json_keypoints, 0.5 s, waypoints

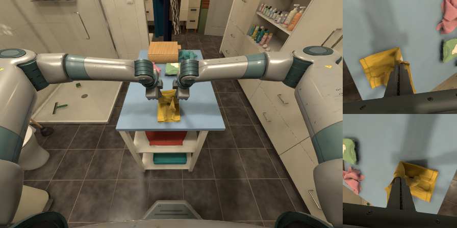R 681 -33 146, 48 13 -86, -87 0 -49, 2. L 681 66 146, 48 -13 -86, 87 0 49, 2. Base. Head 0 50. Camera 134 0 638, 64 0 -77, 0 -100 0
{"right": {"points": [622.6, -48.8, 249.7, 690.2, -32.6, 151.3, 671.2, -32.7, 140.6]}, "left": {"points": [623.3, 82.1, 249.9, 691.1, 66.3, 151.6, 671.7, 66.3, 140.7]}, "base": [0.0, 0.0, 0.000], "head": [0.000, 0.872]}

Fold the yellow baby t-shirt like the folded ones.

{"right": {"points": [538.3, -49.3, 170.7, 637.0, -32.5, 103.7, 624.4, -32.7, 88.2]}, "left": {"points": [538.9, 82.1, 170.9, 637.7, 66.3, 103.9, 625.1, 66.3, 88.4]}, "base": [-0.1, 0.0, 0.000], "head": [-0.002, 0.871]}
